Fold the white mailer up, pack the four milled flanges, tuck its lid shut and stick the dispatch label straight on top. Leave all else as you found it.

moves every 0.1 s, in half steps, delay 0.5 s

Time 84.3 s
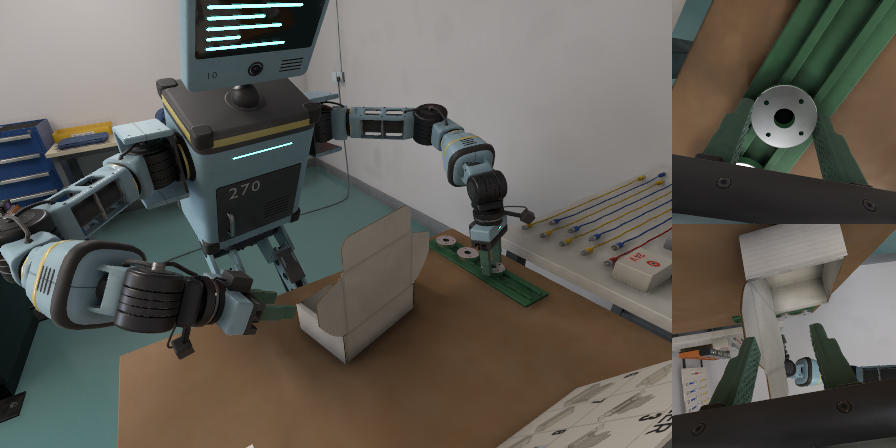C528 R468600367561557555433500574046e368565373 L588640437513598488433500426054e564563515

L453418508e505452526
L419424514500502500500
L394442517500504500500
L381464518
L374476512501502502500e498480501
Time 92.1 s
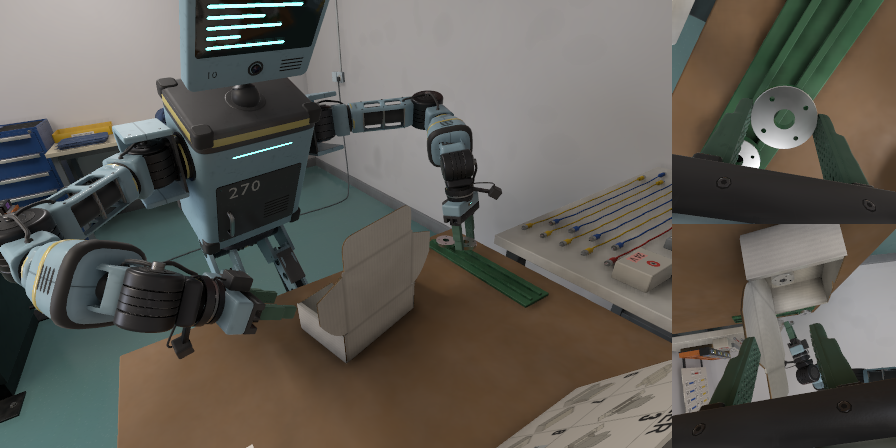C528 R468600367561557555433500574046e368565373 L575631454514598488433500426055e566556534

L374496457e477492408
L378502447e464496394
L385502433500504500500e452498386
L394500420e441502386
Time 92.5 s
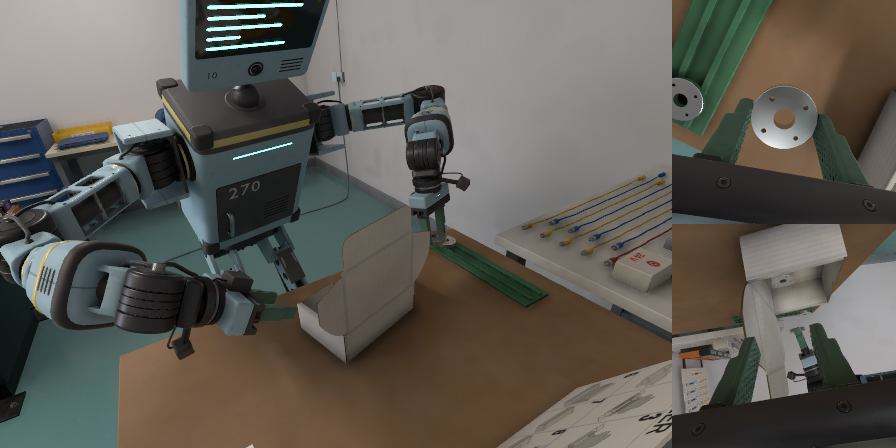C528 R468601367561557555433500574046e368565373 L549619444513598488431500428055e565551523

L399504416498504501500e433504394
L403506410e425510400
L406516412498504501500e420516409
L422552427e424538422
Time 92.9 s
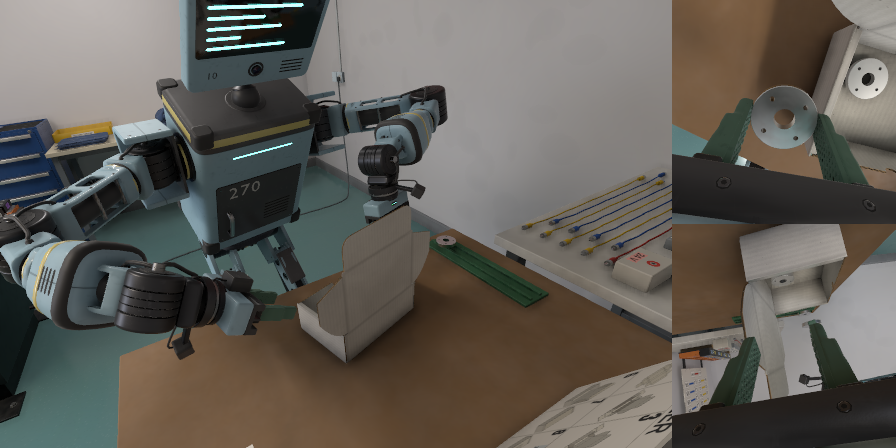C528 R468601367561557555433500574046e368565373 L522618434513598488429501429055e559549502

L444586448e441554445
L473602473e461560467
L493592490
L504564498
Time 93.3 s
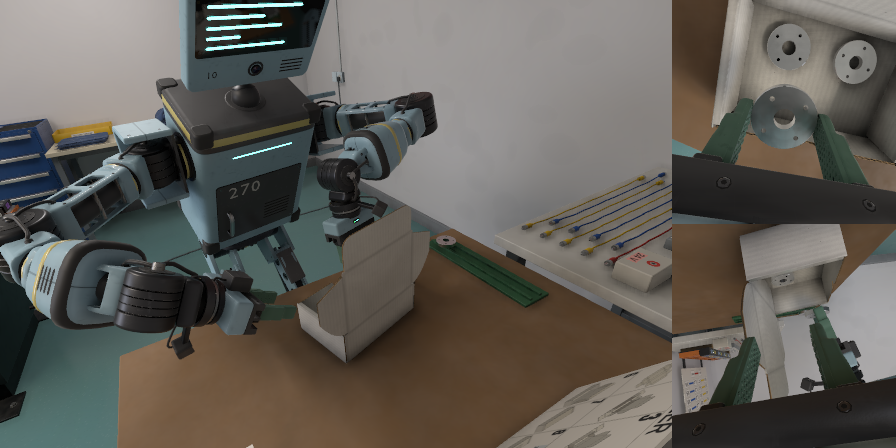C528 R468600367561557555433500574046e368565373 L500619416513598488428501431055e545550478

L504534500500500500511
L503512501
L501504502
hold
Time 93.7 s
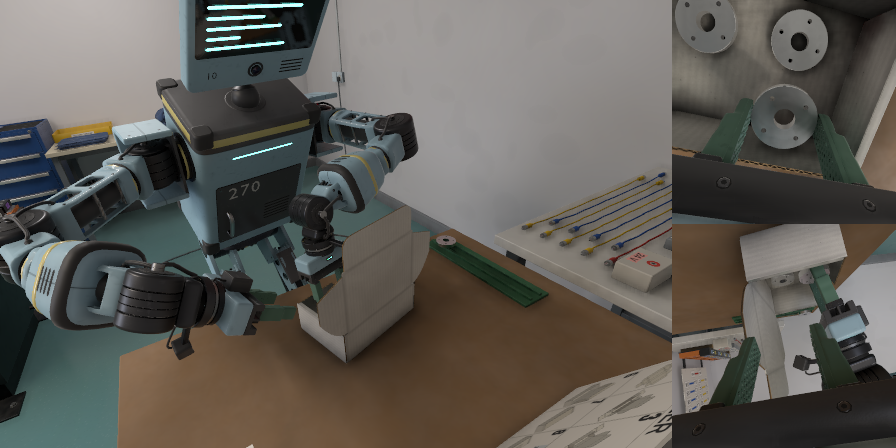C528 R468601367561557555433500574046e368565373 L486635404513598488427501432055e531560465

hold
hold
hold
hold
